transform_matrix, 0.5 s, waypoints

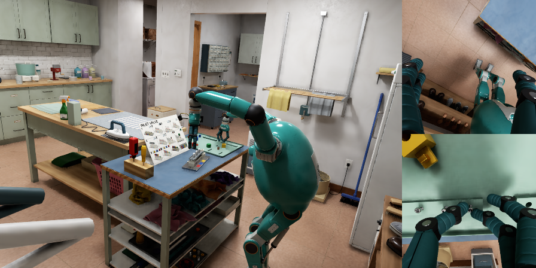R 519 -579 849, 0 0 -100, 97 -23 0, 13, tips 0 -9 146, 12 34 147, -12 10 147. L 398 425 1156, 0 0 -100, 35 -94 1, 126, tips 0 75 145, 12 -74 147, -12 -74 147. Base. Camera -92 1633 1597, 33 -90 -29, -93 -37 7
right matrix: 0.228 0.974 0.003 0.519 0.974 -0.228 0.004 -0.579 0.004 0.002 -1.000 0.849; gripper: 0.013; thumb: 0.000 -0.009 0.146; index: 0.012 0.034 0.147; middle: -0.012 0.010 0.147
left matrix: 0.938 0.347 0.003 0.398 0.347 -0.938 -0.005 0.425 0.001 0.005 -1.000 1.156; gripper: 0.126; thumb: 0.000 0.075 0.145; index: 0.012 -0.074 0.147; middle: -0.012 -0.074 0.147
base: 0.000 0.000 0.000

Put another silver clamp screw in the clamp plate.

right matrix: 0.227 0.974 0.003 0.523 0.974 -0.227 0.003 -0.577 0.004 0.002 -1.000 0.850; gripper: 0.000; thumb: 0.000 -0.006 0.145; middle: -0.012 0.004 0.145
